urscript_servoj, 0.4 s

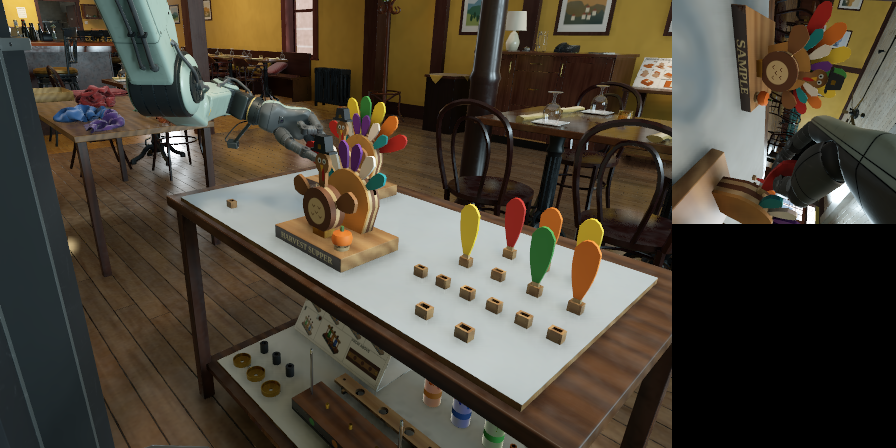R joints -90 27 60 -69 -95 25, 305 496 171, 60 -65 -46, 74 67 4, 1, tips 18 44 148, 31 63 150, 9 65 150, -13 52 68. Torso joints 698. Base. Camera 370 -538 420, -2 93 -38, 100 2 1
servoj([-1.5683, 0.4676, 1.0448, -1.2075, -1.6661, 0.4310])
rq_move(254)
set_thumb([0.018, 0.044, 0.148])
set_index([0.031, 0.063, 0.150])
set_middle([0.009, 0.065, 0.150])
set_ring([-0.013, 0.052, 0.068])
set_torso([0.698])
set_base([0.000, 0.000, 0.0000])

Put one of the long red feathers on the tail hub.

servoj([-1.5626, 0.4569, 1.0539, -1.2078, -1.6599, 0.4306])
rq_move(255)
set_thumb([0.021, 0.061, 0.142])
set_index([0.029, 0.054, 0.147])
set_middle([0.008, 0.057, 0.146])
set_base([0.000, 0.000, 0.0007])
